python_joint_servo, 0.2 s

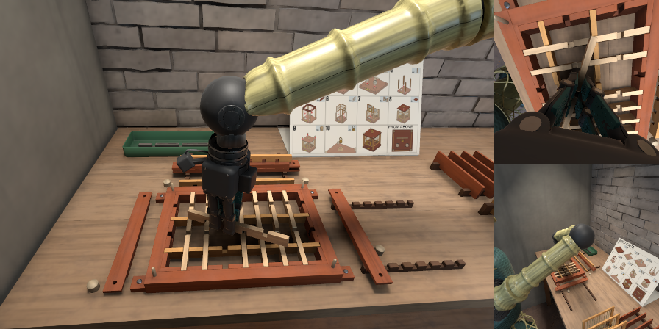R joints 127 18 65 116 -60 -64 27, 561 101 61, -2 4 -100, 83 -56 -4, 8. Torso joints 409. Camera 190 154 450, 80 -20 -57, -21 -98 4
arm.servo_j([2.221, 0.309, 1.130, 2.017, -1.040, -1.113, 0.469])
arm.gripper.move(0.008)
torso.move(0.409)

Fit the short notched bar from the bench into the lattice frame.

arm.servo_j([2.165, 0.331, 1.184, 2.013, -1.074, -1.164, 0.161])
arm.gripper.move(0.000)
